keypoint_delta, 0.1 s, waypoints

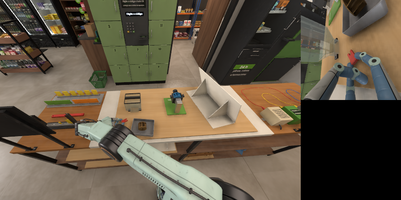R -218 673 396, 70 52 48, -43 85 -29, 29, tips 0 28 103, 18 9 150, -18 8 149. Base. Head -4 48. Camera 1559, 0 74 67, 100 0 0

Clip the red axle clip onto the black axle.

R502470500494513495506488504t500500500i492499498m508498497 B500499499 E496499
